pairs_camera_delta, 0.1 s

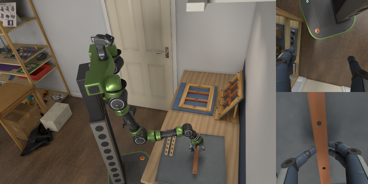R 449 452 1583, 13 79 60, -95 -7 30, 25, tips 0 -21 145, 12 21 146, -12 21 146. L -79 356 2081, 20 79 58, -94 0 33, 126, tips 0 75 145, 12 -74 147, -12 -74 147. Base. Camera 2205, -13 -79 -60

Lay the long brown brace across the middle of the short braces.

R: position x=-37 y=-28 z=+2 rotation rx=+0.4 ry=+2.3 rz=+1.9 grip=-15 thumb thumb_x=+0 thumb_y=+14 thumb_z=-4 index index_x=+0 index_y=-12 index_z=-4 middle middle_x=+0 middle_y=-12 middle_z=-4 | L: position x=+0 y=+0 z=+0 | base forward=+0 left=+0 turn_left=+0.0
